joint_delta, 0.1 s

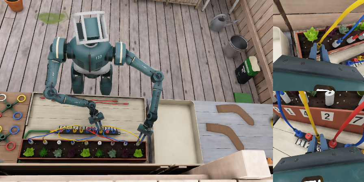R joints 70 9 -109 90 11 -54 90, 510 96 78, 69 38 -61, 47 -88 0, 12. L joints 66 64 -82 75 115 -26 -39, 624 384 163, 71 -37 -60, -46 -89 0, 12. Torso joints 457. Base. Camera 1037 92 1775, -45 15 -88, 3 99 16

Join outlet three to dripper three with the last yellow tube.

R479492497468485518502488 L473483514474519504467488
